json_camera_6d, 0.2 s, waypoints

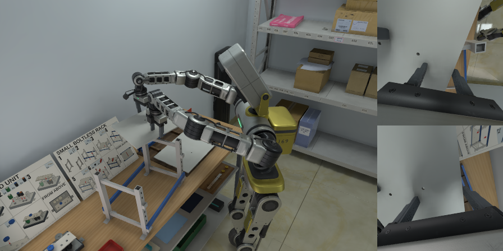R -243 -63 1548, 9 86 50, -65 -33 68, 106. L -160 31 1405, -4 78 62, 67 48 -57, 62. Base. Camera 1943, -3 -83 -55
{"right": {"position": [-0.243, -0.063, 1.548], "rotation": [-0.755, 0.387, -0.530, -0.650, -0.334, 0.682], "gripper": 0.106}, "left": {"position": [-0.160, 0.031, 1.405], "rotation": [0.744, -0.387, 0.544, 0.666, 0.484, -0.567], "gripper": 0.062}, "base": [0.000, 0.000, 0.000]}

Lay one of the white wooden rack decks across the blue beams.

{"right": {"position": [-0.239, -0.059, 1.540], "rotation": [-0.742, 0.388, -0.546, -0.663, -0.307, 0.683], "gripper": 0.104}, "left": {"position": [-0.162, 0.026, 1.409], "rotation": [0.740, -0.392, 0.547, 0.670, 0.505, -0.545], "gripper": 0.060}, "base": [0.000, 0.000, 0.116]}
